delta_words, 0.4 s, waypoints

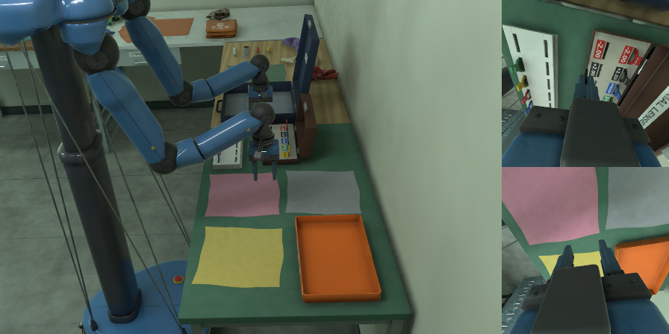R 2 928 1321, 0 100 0, 100 0 -1, 50. L -4 961 1788, -1 100 0, 100 1 -1, 4. Base. Camera 1070, -3 56 83, 100 5 0

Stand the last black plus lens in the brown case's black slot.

R cw 1 L right 39 down 18 near 6 tipaway 0 open 1 B500500500
